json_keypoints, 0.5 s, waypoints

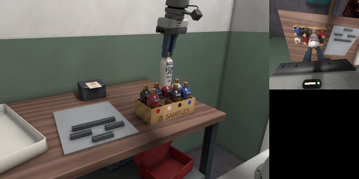R 524 -34 260, 17 3 -98, -19 98 0, 18. Base. Camera -11 407 363, 82 -46 -33, -49 -87 0
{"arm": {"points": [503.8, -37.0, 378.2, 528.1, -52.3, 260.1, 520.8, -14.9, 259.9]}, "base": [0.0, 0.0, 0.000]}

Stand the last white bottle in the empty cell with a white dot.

{"arm": {"points": [503.8, -36.3, 306.9, 526.4, -42.5, 188.8, 522.5, -22.8, 188.7]}, "base": [0.1, 0.0, 0.000]}
